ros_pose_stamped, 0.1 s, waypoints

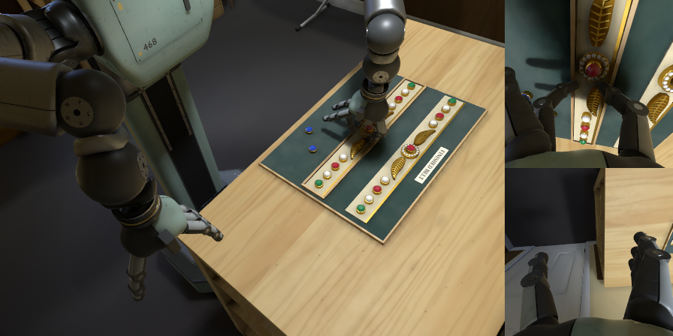R 510 -327 263, 0 0 -100, 0 100 0, 126, tips 0 -75 145, 23 74 147, 0 74 147, -23 74 147. L 490 249 38, -12 0 -99, 99 4 -12, 30, tips 0 24 145, 23 -102 129, 0 -23 147, -23 -100 131. Base. Camera 849 -377 822, -51 36 -78, 71 69 -15
right_pose: {position: {x: 0.5103, y: -0.3269, z: 0.2630}, orientation: {x: 0.000, y: -1.000, z: 0.000, w: 0.001}}
right_gripper: {position: 0.1261}
right_thumb: {thumb_x: 0.0000, thumb_y: -0.0753, thumb_z: 0.1451}
right_index: {index_x: 0.0230, index_y: 0.0736, index_z: 0.1467}
right_middle: {middle_x: 0.0000, middle_y: 0.0736, middle_z: 0.1467}
right_ring: {ring_x: -0.0230, ring_y: 0.0736, ring_z: 0.1467}
left_pose: {position: {x: 0.4901, y: 0.2485, z: 0.0381}, orientation: {x: -0.691, y: -0.720, z: 0.041, w: 0.042}}
left_gripper: {position: 0.0295}
left_thumb: {thumb_x: 0.0000, thumb_y: 0.0244, thumb_z: 0.1450}
left_index: {index_x: 0.0230, index_y: -0.1021, index_z: 0.1293}
left_middle: {middle_x: 0.0000, middle_y: -0.0228, middle_z: 0.1467}
left_ring: {ring_x: -0.0230, ring_y: -0.1002, ring_z: 0.1313}
base: {forward: 0.0000, left: 0.0000, turn_left: 0.000}

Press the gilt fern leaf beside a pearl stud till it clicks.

right_pose: {position: {x: 0.5100, y: -0.3267, z: 0.2632}, orientation: {x: 0.000, y: -1.000, z: 0.000, w: 0.000}}
left_pose: {position: {x: 0.4849, y: 0.2469, z: 0.0378}, orientation: {x: -0.691, y: -0.720, z: 0.041, w: 0.042}}
left_gripper: {position: 0.0303}
left_thumb: {thumb_x: 0.0000, thumb_y: 0.0243, thumb_z: 0.1451}
left_index: {index_x: 0.0230, index_y: -0.1029, index_z: 0.1286}
left_middle: {middle_x: 0.0000, middle_y: -0.0236, middle_z: 0.1469}
left_ring: {ring_x: -0.0230, ring_y: -0.1030, ring_z: 0.1286}
base: {forward: -0.0001, left: 0.0000, turn_left: 0.000}
